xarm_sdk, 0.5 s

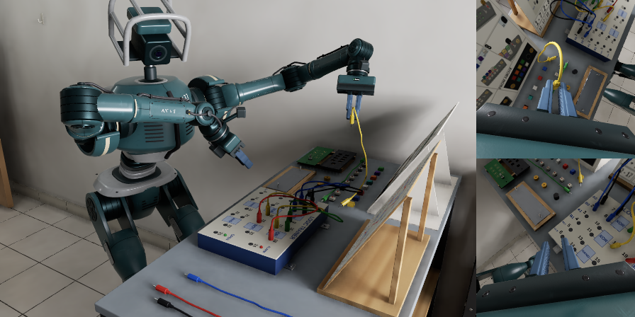R 379 75 147, 17 63 -76, 97 -25 1, 22. L 502 409 247, 23 -41 -88, -88 -48 -1, 11. Base. Camera 1209 -728 600, -68 64 -36, 68 73 0
right.set_servo_cartesian([379.0, 75.5, 147.1, 179.2, -40.7, 76.0])
right.set_gripper_position(173)
left.set_servo_cartesian([501.7, 409.2, 246.8, -179.5, -28.3, -61.4])
left.set_gripper_position(88)
base.move(0.0, 0.0, 0.0)

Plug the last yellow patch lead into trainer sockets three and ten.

right.set_servo_cartesian([379.0, 75.3, 147.3, 179.2, -40.7, 76.0])
left.set_servo_cartesian([511.2, 331.3, 301.8, -179.8, -33.4, -51.1])
left.set_gripper_position(1)
